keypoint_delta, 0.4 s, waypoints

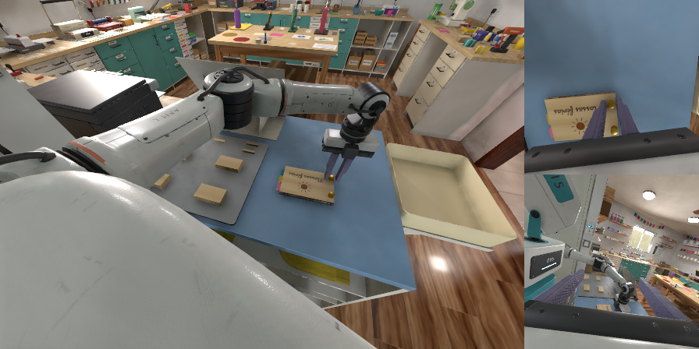R 386 30 92, -82 7 57, 55 -16 82, 128. L 234 446 370, 0 100 0, 98 0 -21, 25. Base. Head 34 50. Camera 480, 0 76 65, 100 0 0

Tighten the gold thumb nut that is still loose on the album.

R500500500 L500500500482500526519500474 B499500500 E500500
